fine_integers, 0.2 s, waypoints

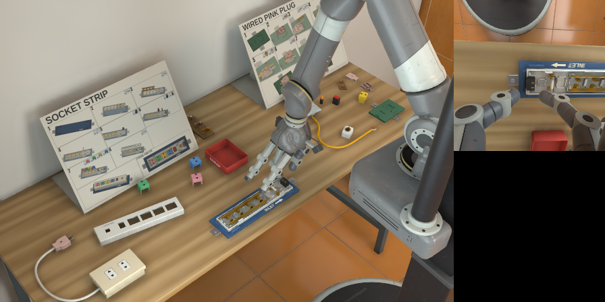R 400 143 71, 1 8 -100, -8 99 8, 29, tips 0 -27 175, 30 124 158, 0 25 178, -30 123 159. Base. Camera -527 1008 1318, 60 -42 -68, -58 -82 0
39964,14318,7126,-1226,31217,1226,2873,0,-2683,17540,3034,12372,15787,0,2520,17798,-3034,12286,15869,0,0,0

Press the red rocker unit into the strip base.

43745,6892,8738,2212,31187,1167,2827,0,-2765,17532,3034,12376,15779,0,2462,17800,-3034,12532,15623,45,1,0
